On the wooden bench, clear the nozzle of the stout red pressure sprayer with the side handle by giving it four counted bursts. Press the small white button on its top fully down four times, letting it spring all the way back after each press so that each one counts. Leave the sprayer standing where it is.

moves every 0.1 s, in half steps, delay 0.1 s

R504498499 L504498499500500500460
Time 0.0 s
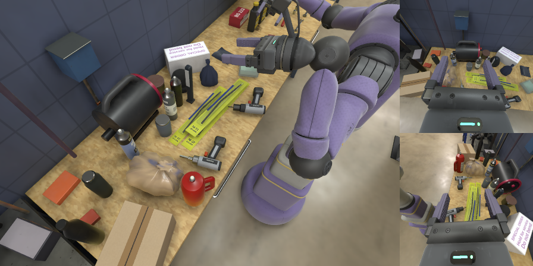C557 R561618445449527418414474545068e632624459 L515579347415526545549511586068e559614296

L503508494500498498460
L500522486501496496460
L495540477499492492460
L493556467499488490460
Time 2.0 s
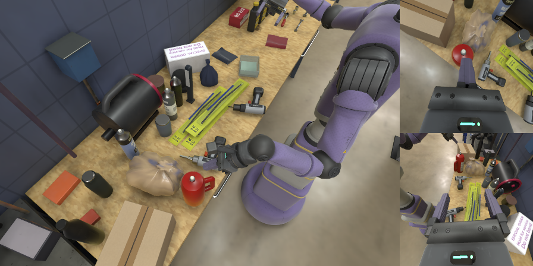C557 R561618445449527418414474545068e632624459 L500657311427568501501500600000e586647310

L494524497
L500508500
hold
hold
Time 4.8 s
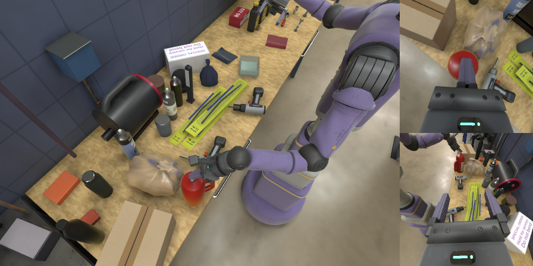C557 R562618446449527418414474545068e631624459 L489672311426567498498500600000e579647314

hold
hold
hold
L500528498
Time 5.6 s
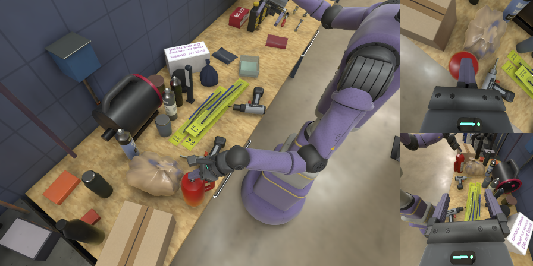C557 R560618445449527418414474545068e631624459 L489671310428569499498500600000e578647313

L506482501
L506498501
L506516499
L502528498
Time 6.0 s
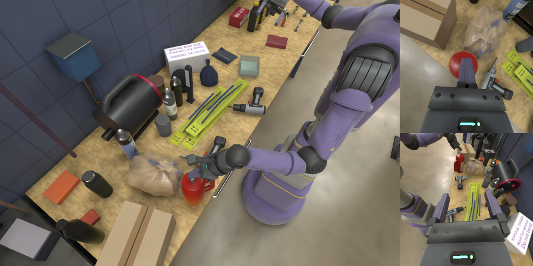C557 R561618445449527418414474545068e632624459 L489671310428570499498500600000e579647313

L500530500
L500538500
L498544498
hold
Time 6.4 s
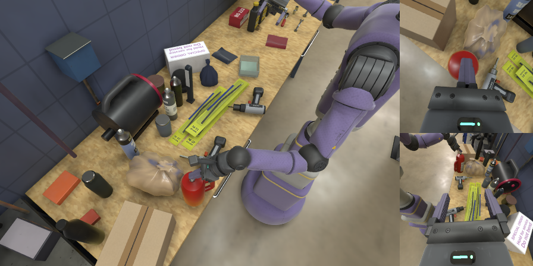C557 R562618446449527418414474545068e631624459 L489672311426567498498500600000e579647314

hold
L501528496
L503514496
L502500498
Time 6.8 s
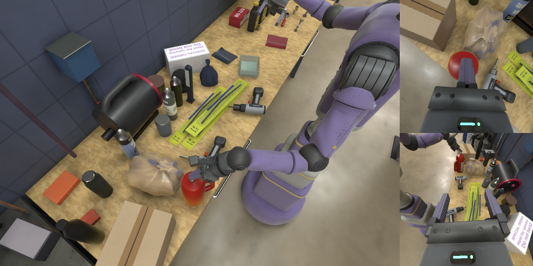C557 R561618445449527418414474545068e631624458 L489672310426568498498500600000e579647314

R502498498 L504488501
L504484501
L504482499
L506498499
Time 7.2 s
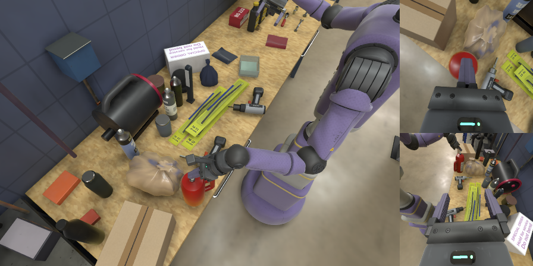C557 R560618445449527418414474545068e632624459 L489669310428570499498500600000e578647313

L506516501
L502528500
L500532500
L500538498
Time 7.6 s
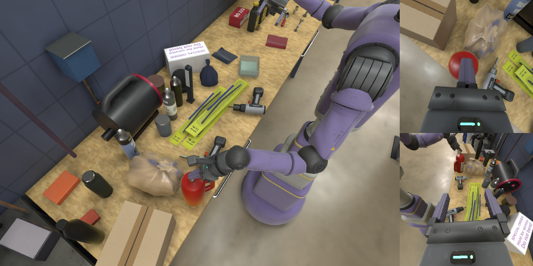C557 R562617445449527418414474545068e632624459 L489672311427568498498500600000e579647313

L500542498
L499542496
L499540496
L499528496
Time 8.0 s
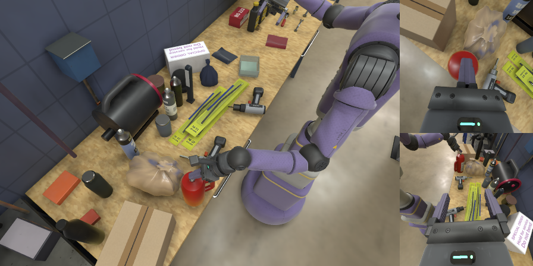C557 R562618446449527418414474545068e631624458 L489672311425567498498500600000e579647314

L500514498
L502500498
L504488501
L506484501
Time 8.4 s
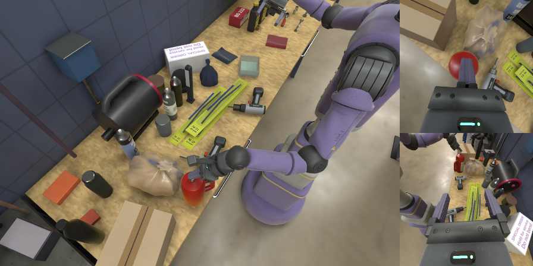C557 R560618445449527418414474545068e631624459 L489671311428569498498500600000e578647313

L506482499
L506498499
L504516501
L502528500e498506516
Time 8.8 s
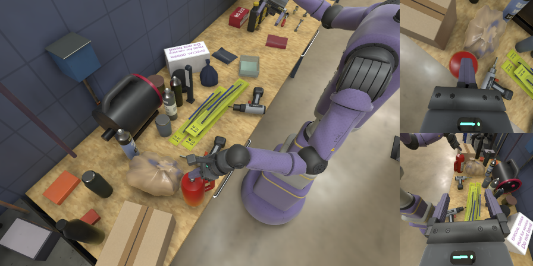C557 R561618445449527418414474545068e632624459 L489671310428570499498500600000e579647313

L500532500
L500538498
L499542496
L499542496
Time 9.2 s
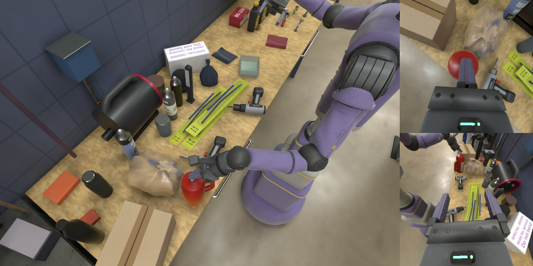C557 R562618446449527418414474545068e631624459 L489672311426567498498500600000e579647314

hold
L499542496
hold
L500540498
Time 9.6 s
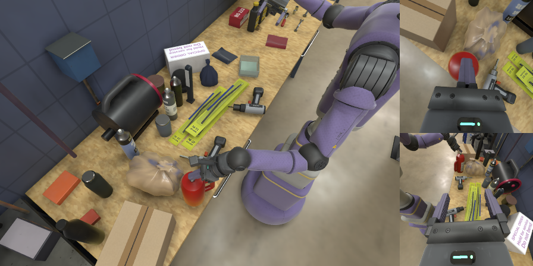C557 R562618445449527418414474545068e631624458 L489672310425566498498500600000e578647314

L502528498
L504512499
L502492500
L504474501501500494540
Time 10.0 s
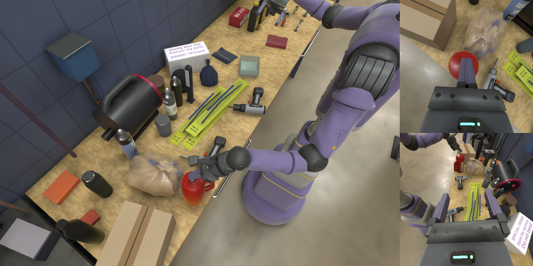C557 R561618445449527418414474545068e631624459 L489671310428569498498500600000e578647314

L510454499500500498540
L520438501500500500540
L532436501500500500540
L540442500500500500540
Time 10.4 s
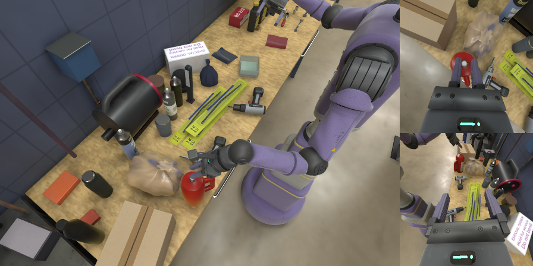C557 R561618445449527418414474545068e632624459 L492660311428570498498500600032e580646311

L544450500500500500536
L544460500
L538470501
L528480500
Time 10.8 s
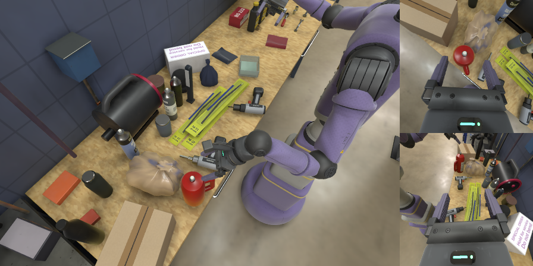C557 R561618445449527418414474545068e632624459 L501651311428570498498500600068e584645308

L516490500
hold
hold
hold
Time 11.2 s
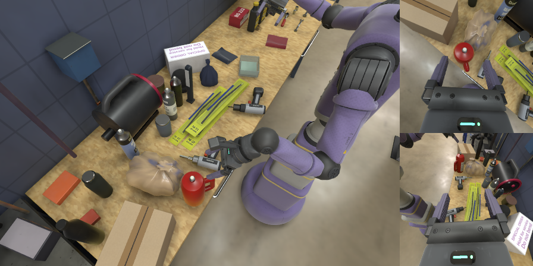C557 R561618445449527418414474545068e632624459 L503649311428570498498500600068e585645308

hold
hold
hold
hold
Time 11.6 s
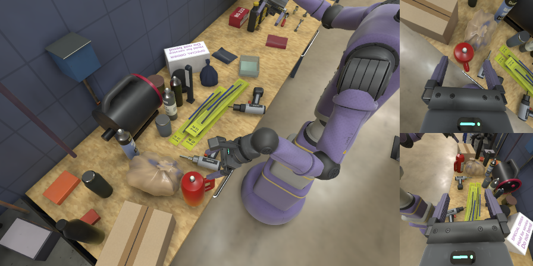C557 R561618445449527418414474545068e632624459 L503649311428570498498500600068e585645308

hold
hold
hold
hold
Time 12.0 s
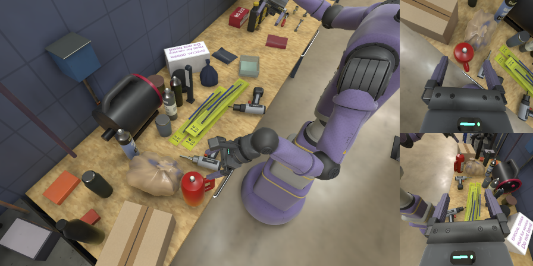C557 R561618445449527418414474545068e632624459 L503649311428570498498500600068e585645308

done
